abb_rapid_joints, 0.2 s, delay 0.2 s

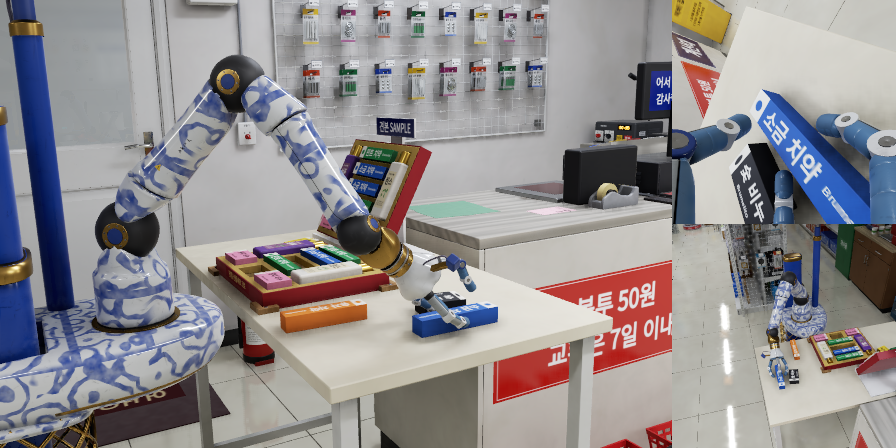R joints 34 36 -8 112 110 34 44, 582 -291 42, 77 -4 -63, -63 4 -78, 64, tips 0 -40 146, 35 20 147, -35 20 147. Torso joints 439. Base. Camera -122 -1211 436, 44 88 -20, 89 -45 -3
MoveAbsJ [33.9,35.6,-8.3,111.7,110.3,34.0,44.1], vmax, fine, tool0;
g_MoveTo 64.3;
Set_thumb [0.0,-40.4,146.4];
Set_index [34.8,20.1,146.5];
Set_middle [-34.5,19.9,147.0];
Set_torso [438.6];
Set_base [0.0,0.0,0.0];

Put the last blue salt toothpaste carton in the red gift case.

MoveAbsJ [33.8,36.0,-8.3,111.6,110.8,34.2,43.7], vmax, fine, tool0;
g_MoveTo 54.4;
Set_thumb [0.0,-40.2,146.4];
Set_index [23.7,14.1,147.5];
Set_middle [-22.5,12.9,147.0];
